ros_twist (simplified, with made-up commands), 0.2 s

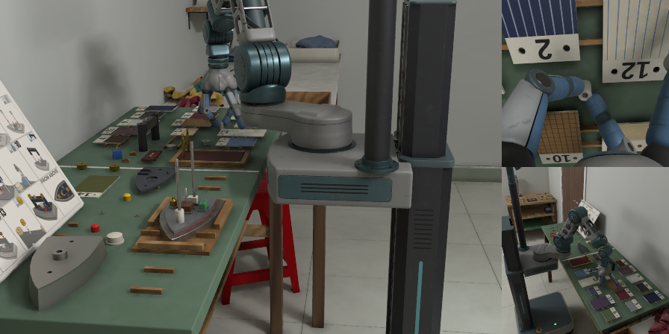R 378 -390 29, 0 0 -100, 74 67 0, 10, tips 0 -15 157, 118 0 143, 0 14 157, -119 0 143. Base. Camera -12 1470 493, 15 -94 -31, -99 -15 -2

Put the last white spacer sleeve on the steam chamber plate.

twist: {linear: {x: 0.000, y: 0.000, z: 0.049}, angular: {x: 0.00, y: 0.00, z: 0.00}}
gripper: {position: 0.000}
thumb: {thumb_x: 0.000, thumb_y: 0.000, thumb_z: 0.000}
index: {index_x: -0.023, index_y: 0.000, index_z: 0.014}
middle: {middle_x: 0.000, middle_y: 0.000, middle_z: 0.000}
ring: {ring_x: 0.025, ring_y: 0.000, ring_z: 0.017}
cmd_vel: {linear: {x: 0.000, y: 0.000}, angular: {z: 0.00}}
